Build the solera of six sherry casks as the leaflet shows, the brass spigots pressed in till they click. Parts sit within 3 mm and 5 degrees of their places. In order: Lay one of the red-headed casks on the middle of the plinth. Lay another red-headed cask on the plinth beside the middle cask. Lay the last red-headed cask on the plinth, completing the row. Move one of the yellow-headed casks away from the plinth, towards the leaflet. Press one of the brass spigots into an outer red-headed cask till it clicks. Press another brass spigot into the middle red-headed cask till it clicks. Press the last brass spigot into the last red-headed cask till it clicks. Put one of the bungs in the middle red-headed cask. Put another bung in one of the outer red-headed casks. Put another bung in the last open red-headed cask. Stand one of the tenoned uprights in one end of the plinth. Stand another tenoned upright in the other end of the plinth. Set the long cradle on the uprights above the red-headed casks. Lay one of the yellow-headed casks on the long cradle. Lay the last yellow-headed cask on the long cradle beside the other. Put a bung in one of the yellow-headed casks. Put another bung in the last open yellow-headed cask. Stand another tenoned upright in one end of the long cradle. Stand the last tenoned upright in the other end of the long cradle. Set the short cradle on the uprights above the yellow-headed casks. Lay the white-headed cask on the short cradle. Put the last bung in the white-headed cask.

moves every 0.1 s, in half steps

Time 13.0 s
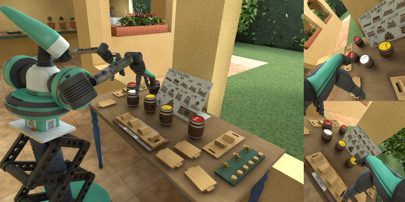C526 R489601489500600501550499587096t515488623i521606624m504606625r487607622l472604602e443561391 L444610562500600499450499414096t515512623i521394624m504394625r487393622l472396602e354576575

hold
Lt500501499i500498499
Lt500508497i500491496m500495498r500498499l500499500
Lt499515492i500484491m500490494r500492495l499495497
Lt501520487i500478485m500481487r500483489l499489492
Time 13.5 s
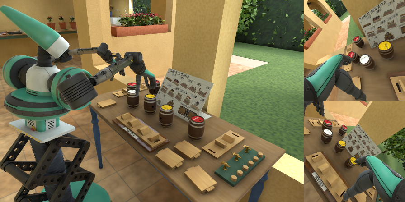C526 R489601489500600501550499587096t515488623i521606624m504606625r487607622l472604602e443561391 L444610562500600499450499414096t515519620i521389622m504389623r487391620l472395602e354576575

Lt502518486m500481486r500481487l498482484
Lt499510490i500489489r500487491l499486487
Lt499506494i500495494m500493494r500493494
Lr500495496l499496496
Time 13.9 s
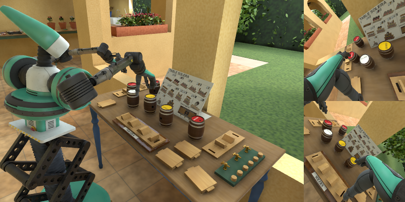C526 R489601489500600501550499587096t515488623i521606624m504606625r487607622l472604602e443561391 L444610562500600499450499414096t515536607i521371608m504371609r487372608l470378588e354576575

Ll499496496
Lr500498498 B499498498
B498493494
B496486489
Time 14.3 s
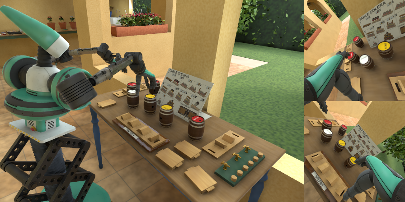C526 R490600488501600500550499586096t515488623i521606624m504606625r487607622l472604602e443561390 L445610561500600499449499414096t515536607i521370607m504369608r487369605l469375584e355576574

B494478483
B492471477
B490465472
B488461469
